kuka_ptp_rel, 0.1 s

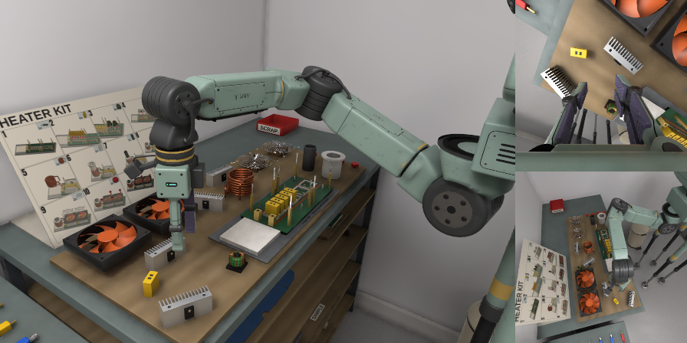R joints 11 112 -85 92 -67 94 48, 635 320 115, -1 -1 -100, 57 -82 0, 46. Torso joints 618. Base. Camera 203 724 514, 50 -75 -42, -82 -57 4

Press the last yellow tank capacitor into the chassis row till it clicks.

PTP_REL {A1 -2.44, A2 -0.49, A3 -1.45, A4 -1.91, A5 -0.55, A6 -0.69, A7 2.56}
